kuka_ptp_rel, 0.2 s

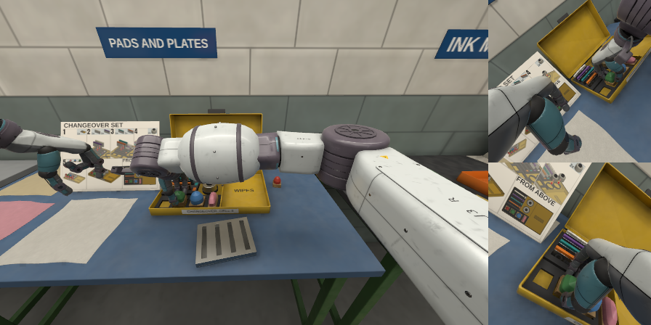R joints 126 5 -93 95 54 -86 90, 731 246 904, 2 0 -100, 100 3 2, 34, tips 21 29 153, 30 83 154, 6 84 154. L joints 92 86 -42 113 90 -68 6, 652 470 1026, 1 0 -100, -94 35 -1, 39, tips 21 -17 153, 21 -99 155, 8 -54 93. Torso joints 326. Base. Camera 257 0 1303, 88 0 -48, 0 -100 0

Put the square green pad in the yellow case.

R: PTP_REL {A1 -0.07, A2 -0.05, A3 -0.02, A4 -0.01, A5 -0.11, A6 -0.31, A7 0.46}
R: GRIP(19.2)
L: GRIP(39.6)
